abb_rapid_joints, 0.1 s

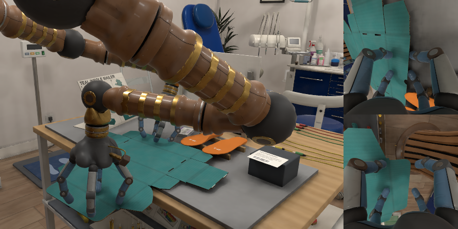R joints 35 62 -121 138 54 -91 -25, 285 -33 837, -9 1 -100, -71 71 7, 110, tips 0 -65 179, 64 0 179, 0 64 179, -65 0 179. L joints 21 72 -94 63 93 -97 -92, 691 106 863, -43 1 -90, 64 71 -30, 69, tips 0 44 178, 44 0 178, 0 -44 179, -44 0 179. Torso joints 377. Base. Camera -178 -658 1308, 75 59 -29, 63 -78 3
T_ROB_R: MoveAbsJ [35.4,61.8,-120.8,138.3,53.6,-91.1,-25.2], vmax, fine, tool0;
T_ROB_R: g_MoveTo 109.7;
T_ROB_R: Set_thumb [0.0,-64.9,178.5];
T_ROB_R: Set_index [64.3,-0.1,179.0];
T_ROB_R: Set_middle [0.0,64.4,178.9];
T_ROB_R: Set_ring [-64.5,0.0,178.8];
T_ROB_L: MoveAbsJ [21.2,72.3,-94.4,63.4,93.0,-97.1,-91.7], vmax, fine, tool0;
T_ROB_L: g_MoveTo 69.0;
T_ROB_L: Set_thumb [0.0,44.1,178.0];
T_ROB_L: Set_index [44.2,0.0,178.5];
T_ROB_L: Set_middle [0.0,-44.5,178.7];
T_ROB_L: Set_ring [-44.2,0.0,178.6];
Set_torso [377.0];
Set_base [0.0,0.0,0.0];

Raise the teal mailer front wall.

T_ROB_R: MoveAbsJ [35.4,62.5,-119.2,138.9,55.2,-91.7,-25.4], vmax, fine, tool0;
T_ROB_R: g_MoveTo 109.8;
T_ROB_R: Set_thumb [0.0,-64.8,179.5];
T_ROB_R: Set_index [64.7,-0.1,179.4];
T_ROB_R: Set_middle [0.0,64.9,178.8];
T_ROB_R: Set_ring [-64.9,0.0,178.8];
T_ROB_L: MoveAbsJ [23.5,71.4,-94.6,68.0,92.6,-97.0,-89.1], vmax, fine, tool0;
T_ROB_L: g_MoveTo 70.3;
T_ROB_L: Set_thumb [0.0,45.0,178.6];
T_ROB_L: Set_index [44.5,0.0,178.6];
T_ROB_L: Set_middle [0.0,-44.6,178.7];
T_ROB_L: Set_ring [-44.6,0.0,178.7];
Set_base [-0.2,0.0,0.0];
